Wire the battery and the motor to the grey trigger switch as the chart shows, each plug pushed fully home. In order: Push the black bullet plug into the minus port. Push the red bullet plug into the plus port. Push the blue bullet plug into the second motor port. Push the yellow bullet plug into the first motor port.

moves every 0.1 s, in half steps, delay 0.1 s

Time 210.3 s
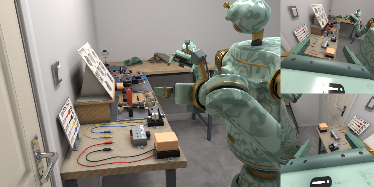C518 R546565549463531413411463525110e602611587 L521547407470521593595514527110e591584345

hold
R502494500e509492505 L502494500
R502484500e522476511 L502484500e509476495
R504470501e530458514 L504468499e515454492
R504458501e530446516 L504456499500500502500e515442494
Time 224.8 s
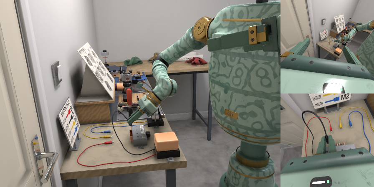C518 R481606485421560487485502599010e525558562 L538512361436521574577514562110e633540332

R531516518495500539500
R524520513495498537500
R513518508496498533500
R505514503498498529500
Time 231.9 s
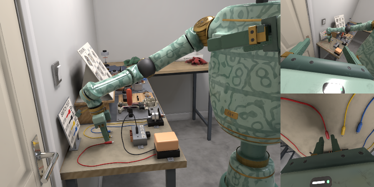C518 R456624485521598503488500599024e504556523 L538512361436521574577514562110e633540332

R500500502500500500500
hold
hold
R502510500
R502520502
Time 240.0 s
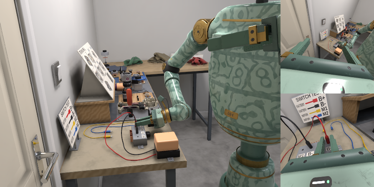C518 R487617505402520501502500600018e538567565 L538512361436521574577514562110e633540332

R514466500500500484500
R510448503501500478500
R499440504500498472500
R482440504501498466500
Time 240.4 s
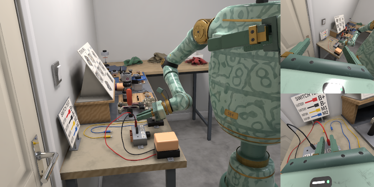C518 R489608505406533502501499600018e536562568 L538512361436521574577514562110e633540332

R466446505501498464506
R456456506503498461500
R448468507503498459500
R443480510501498460500
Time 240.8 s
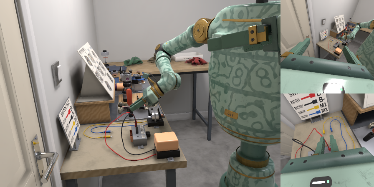C518 R481598506418557501500498600018e529546574 L538512361436521574577514562110e633540332

R437490511501498460500
R437500511501498462500
R439510510501498462500
R441520510503498459500
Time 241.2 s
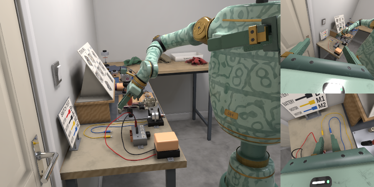C518 R468596508438578501499498600024e525535574 L538512361436521574577514562110e633540332

R445530508503498459500
R450540507501498460500
R458548506501498462500
R467556507501498462500
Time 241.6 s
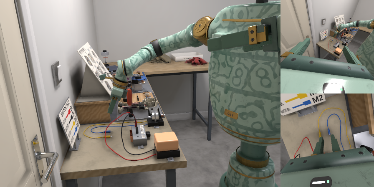C518 R457603510464593501497498600024e520540568 L538512361436521574577514562110e633540332

R476560503501498462500
R484564504503498461500
R490558503503498461500
R496548503503498461500
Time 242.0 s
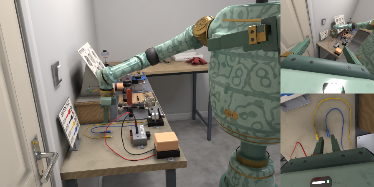C518 R452618511496600501495499600024e512550552 L538512361436521574577514562110e633540332

R500534502501498464500
R500522502502498469500
R500512502503500479500
R502506502502500488500
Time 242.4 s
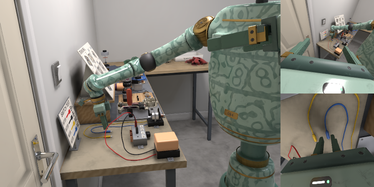C518 R452623511519598501494500600024e506553538 L538512361436521574577514562110e633540332

R502504502
hold
hold
hold
R501508504
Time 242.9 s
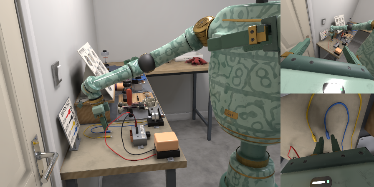C518 R452624511521598502494500600024e505553537 L538512361436521574577514562110e633540332

R501518504
R501524504500502500500
R500522502
R500516500
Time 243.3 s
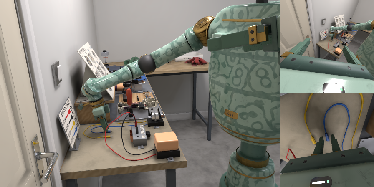C518 R452627512521598502494500600024e506554535 L538512361436521574577514562110e633540332

R500508500
hold
hold
R502500500500500500476
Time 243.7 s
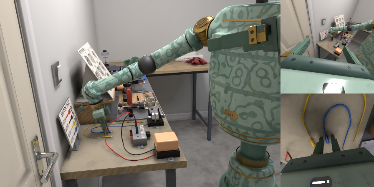C518 R452630512521598502494500600024e506555534 L538512361436521574577514562110e633540332

hold
R500500500
hold
hold
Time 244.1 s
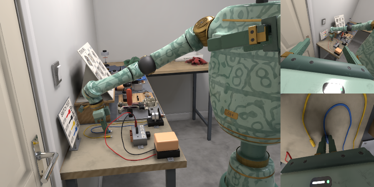C518 R452630512521598502494500600010e506555534 L538512361436521574577514562110e633540332

hold
R500486500499500508500
R500470500498500516500
R504450501498500527500
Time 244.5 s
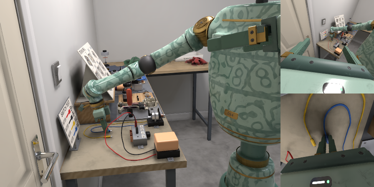C518 R452628511517599502494499600010e506555536 L538512361436521574577514562110e633540332

R508436499496500533500
R512428496495500535500
R515428494495500537500
R521432493497500537500
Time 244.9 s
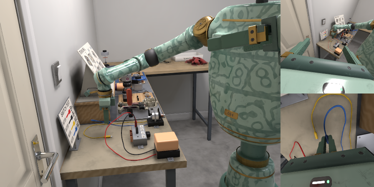C518 R453615511493600500494500600010e512549554 L538512361436521574577514562110e633540332

R529432490497498537500
R537438487495498537500
R542446484495500535500
R550454481497500535500
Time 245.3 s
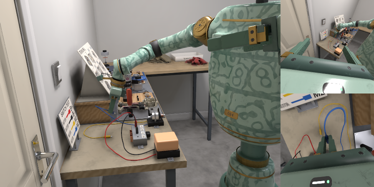C518 R459601509465594498494500600010e519540567 L538512361436521574577514562110e633540332

R558462478497498537500
R561474476497498537500
R565484475497500537500
R566498477497500537500
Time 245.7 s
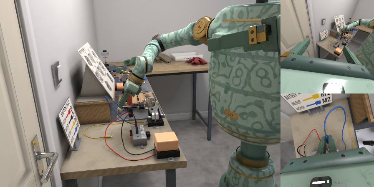C518 R471594504441581496493500600010e524534574 L538512361436521574577514562110e633540332

R564510477497500537500
R557524476495500539500
R548536479495500539500e521578479
R532552486497500539500e525578476
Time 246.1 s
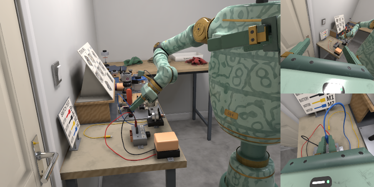C518 R484597499422562494492500600010e527544573 L538512361436521574577514562110e633540332

R517560490497500539500
R505552493497500537500
R500540498497500537500
R498526500496500533500
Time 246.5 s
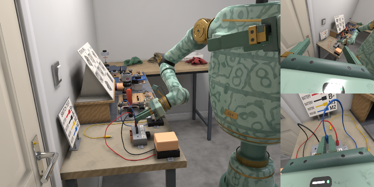C518 R487610497407536493492500600010e534561567 L538512361436521574577514562110e633540332

R500516500498500529500
R500508500498500518500
R500504500499500510500
hold
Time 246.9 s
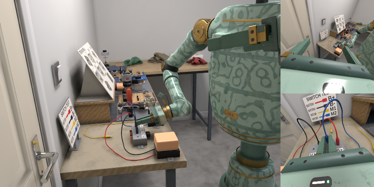C518 R487612497403522492492500600010e536566564 L538512361436521574577514562110e633540332

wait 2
R500500500
R500502500
R500508500
R500512500
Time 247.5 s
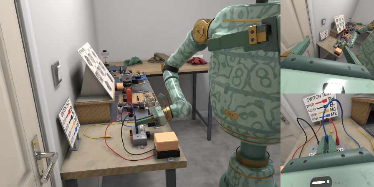C518 R487612497402521492492500600010e536566564 L538512361436521574577514562110e633540332

R500514500
R502514500
R502514500
R502516502500500498500
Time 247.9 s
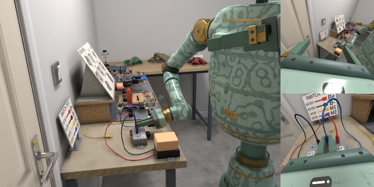C518 R487615496402520492492500600010e537568563 L538512361436521574577514562110e633540332

R500520502501500494500
R500524500
R500526500501500492500
R500526502
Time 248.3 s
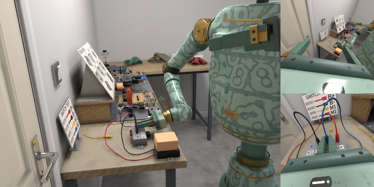C518 R487617496402520492492499600010e537569562 L539512361436521574577514562110e633540332

hold
hold
hold
R500514502499500494500
R500506502
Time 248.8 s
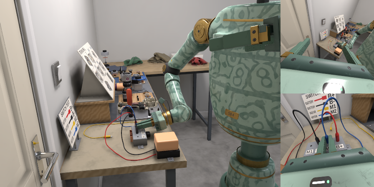C518 R487617496402519492492499600010e537569562 L539512361436521574577514562110e633540332

R500502502499500496500
R500498500
R500498500500500500500
hold
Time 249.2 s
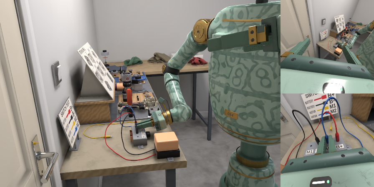C518 R487617496402521492492499600010e537569563 L538512361436521574577514562110e633540332

hold
R500498502500500500510
R500498502500500500508
hold
hold
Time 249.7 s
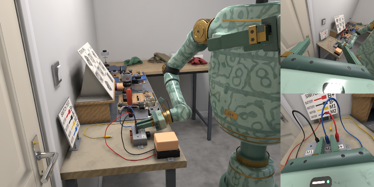C518 R487617497402520492492499600018e537568563 L538512361436521574577514562110e633540332

R502498500
R506488501499500490500
R512474502499500478500
R512454502502502469500
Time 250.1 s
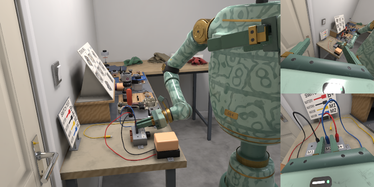C518 R488615497404525492492500600018e537568564 L538512361436521574577514562110e633540332

R508436501503502465500
R498428500501502464500e467438525
R484428502501500464506
R468434502503500463500
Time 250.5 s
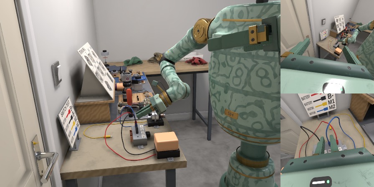C518 R489602497413549494494501600018e533557569 L538512361436521574577514562110e633540332

R456444502503500463500
R444456502501502464500
R436470501503502461500
R430490501503502461500
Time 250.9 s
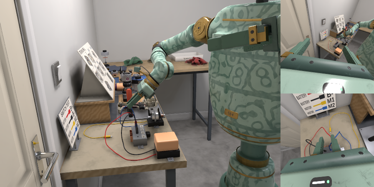C518 R478591498429570496495501600024e525543571 L538512361436521574577514562110e633540332

R428508502501502464500
R432526503501502464500
R440540502501502464500
R450552501501502464500
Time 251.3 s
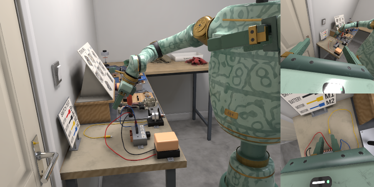C518 R462595498454589498498502600024e518543565 L538512361436521574577514562110e633540332

R458562500501502464500
R468568500501502464500
R476570501501502464500
R484572502503502463500
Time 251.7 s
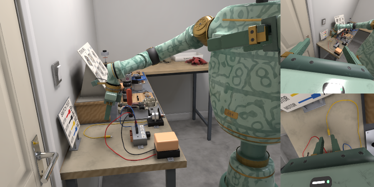C518 R455607498476597498499502600024e514548557 L538512361436521574577514562110e633540332

R490570503503502463500
R496558501503502465500
R498542500501502466500
R500526502502502469500
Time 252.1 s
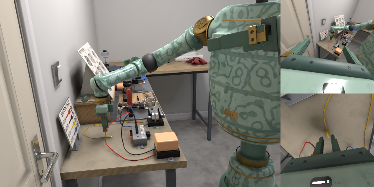C518 R453620498503600499501501600024e509554543 L538512361436521574577514562110e633540332

R500518502502502473500
R502510502502500484500
R502504500501500492500
R500500502
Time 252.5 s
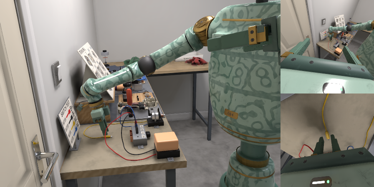C518 R453624498521598500502500600024e505555531 L538512361436521574577514562110e633540332

hold
R500500502
hold
R500502502
R500508502
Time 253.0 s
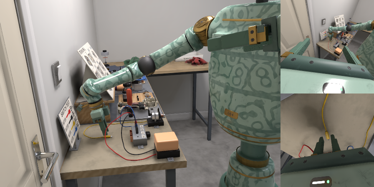C518 R453624498521598500502500600024e505555531 L538512361436521574577514562110e633540332

R502518502
R502522502
R500522500
R500516500
